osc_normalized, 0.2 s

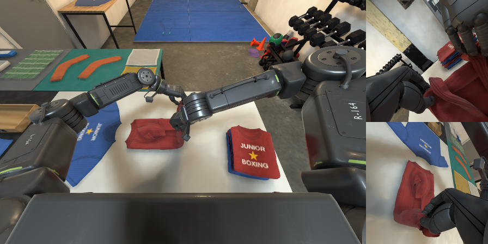R 380 7 167, 0 -23 -97, 50 84 -20, 0, tips 13 35 103, 17 48 105, 4 47 105, -11 43 102, -23 44 92. L 526 10 167, 0 -28 -96, 0 96 -28, 3, tips 13 -33 103, 17 -49 105, 4 -49 104, -11 -46 103, -23 -46 92. Base. Head 0 57. Camera 125 0 621, 55 0 -84, 0 -100 0

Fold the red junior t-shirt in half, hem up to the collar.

[-0.001, 0.062, 0.064, -0.020, -0.004, -0.002, 0.99, 0.000, 0.000, 0.000, 0.000, 0.000, 0.000, 0.000, 0.000, 0.000, 0.000, 0.000, 0.000, 0.000, 0.000, 0.000, -0.002, 0.065, 0.059, -0.041, 0.000, 0.001, 1.00, 0.000, 0.000, 0.000, 0.000, 0.000, 0.000, 0.000, 0.000, 0.000, 0.000, 0.000, 0.000, 0.000, 0.000, 0.000, 0.000, 0.000, 0.000, 0.000, 0.000]
